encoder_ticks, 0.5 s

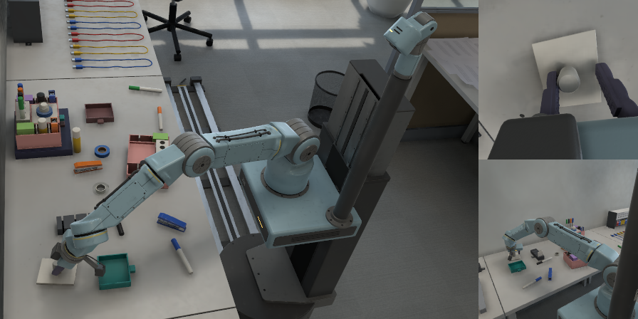R joints -17 71 7 50 -45 45 42, 802 210 32, 46 -11 -88, -23 -97 0, 44. Torso joints 476. Base. Camera 774 1123 1313, -32 -67 -67, -94 28 16
1855,2854,2123,2619,1534,2564,2520,44,476,0,0,2048

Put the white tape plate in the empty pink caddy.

1855,2855,2123,2619,1534,2564,2520,0,476,0,0,2048
